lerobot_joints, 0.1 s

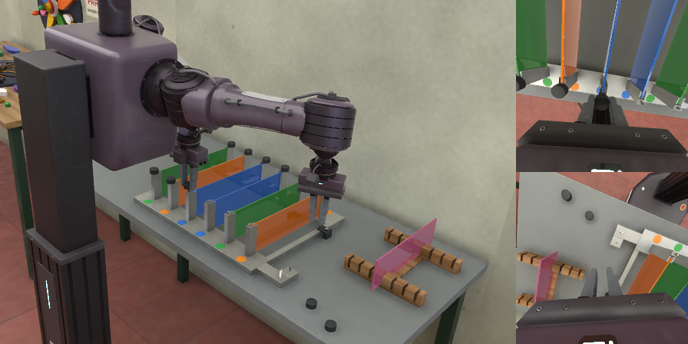R joints 106 77 -120 116 -76 -3 102, 384 -359 181, 0 0 -100, -42 91 0, 16. L joints 90 22 -111 123 -72 -11 14, 304 51 142, 0 0 -100, 8 -100 0, 26. Torso joints 782. Base. Camera -628 -1069 891, 66 61 -44, 69 -72 6
{"right_j1.pos": 106.5, "right_j2.pos": 77.4, "right_j3.pos": -119.9, "right_j4.pos": 115.9, "right_j5.pos": -75.9, "right_j6.pos": -3.1, "right_j7.pos": 102.1, "right_grip.pos": 15, "left_j1.pos": 90.2, "left_j2.pos": 21.8, "left_j3.pos": -111.3, "left_j4.pos": 122.7, "left_j5.pos": -71.6, "left_j6.pos": -11.2, "left_j7.pos": 13.9, "left_grip.pos": 24, "t1.pos": 782.0, "forward.pos": 0.0, "left.pos": 0.0, "turn_left.pos": 0.0}

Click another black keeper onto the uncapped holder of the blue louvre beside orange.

{"right_j1.pos": 106.5, "right_j2.pos": 77.4, "right_j3.pos": -119.9, "right_j4.pos": 115.9, "right_j5.pos": -75.9, "right_j6.pos": -3.1, "right_j7.pos": 102.1, "right_grip.pos": 15, "left_j1.pos": 90.1, "left_j2.pos": 21.8, "left_j3.pos": -111.4, "left_j4.pos": 122.5, "left_j5.pos": -71.5, "left_j6.pos": -11.4, "left_j7.pos": 13.7, "left_grip.pos": 0, "t1.pos": 782.0, "forward.pos": 0.0, "left.pos": 0.0, "turn_left.pos": 0.0}
